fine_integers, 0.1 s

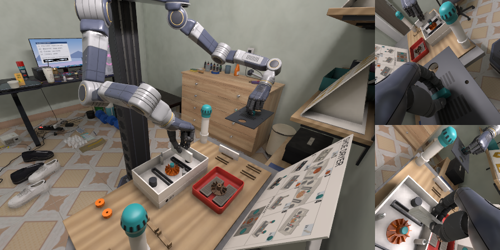R 501 -163 147, 21 2 -98, 0 100 2, 3, tips 15 37 124, 24 54 125, 6 55 125, -10 42 56, -22 42 51. L 541 296 162, 0 0 -100, 0 100 0, 9, tips 15 -35 124, 24 -59 125, 6 -59 125, -10 -41 59, -20 -38 54. Base. Camera 864 -536 529, -59 65 -48, 73 69 4
50138,-16312,14732,80,29330,256,289,1485,3666,12415,2366,5431,12535,629,5479,12537,-1037,4192,5604,-2201,4173,5083,54115,29572,16225,-64,31394,-24,877,1531,-3534,12445,2404,-5924,12520,638,-5897,12535,-1013,-4093,5877,-2038,-3801,5418,0,0,0

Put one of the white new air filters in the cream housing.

48685,-21332,14076,80,29463,241,0,1684,5335,11835,2179,4574,12251,563,4667,12146,-1059,4214,5590,-2162,4173,5068,54117,29594,16286,-64,31393,-23,0,1698,-5433,11786,2241,-5034,12215,568,-4917,12062,-1044,-4125,5826,-2009,-3758,5441,12,-9,1
